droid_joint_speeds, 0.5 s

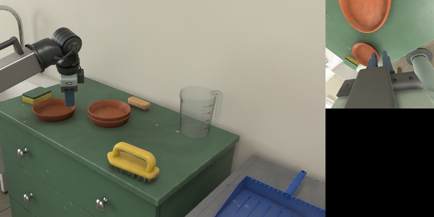R joints -35 108 155 196 16 -99 31, 705 530 104, -4 30 -95, 12 -94 -31, 19. Camera 847 -559 591, 13 89 -43, 99 -12 6

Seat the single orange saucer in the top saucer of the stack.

[-0.06, -0.07, -0.044, -0.045, 0.16, 0.16, -0.04, 0.80]
